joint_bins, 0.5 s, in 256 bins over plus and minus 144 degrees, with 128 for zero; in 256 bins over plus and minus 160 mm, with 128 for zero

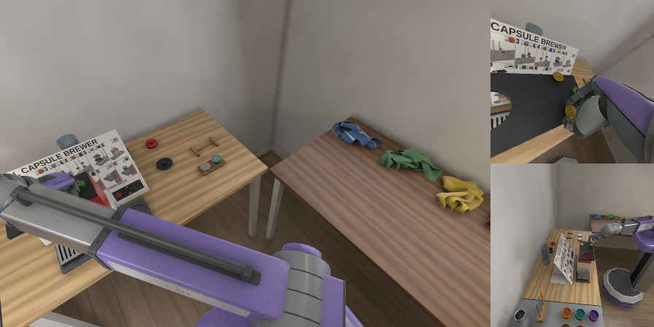R joints -41 98 164 -36 -92 81, 625 358 303, 0 1 -100, 73 -68 -1, 19, tips 13 30 122, 23 65 123, 6 65 123, -8 29 66, -16 30 57. Torso joints 717. Base. Camera 22 130 894, 55 -36 -75, -55 -84 0

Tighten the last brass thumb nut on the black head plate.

128 128 130 128 128 129 13 126 121 130 129 131 128 128 132 129 128 128 128 128 128 128 128 128 128 128
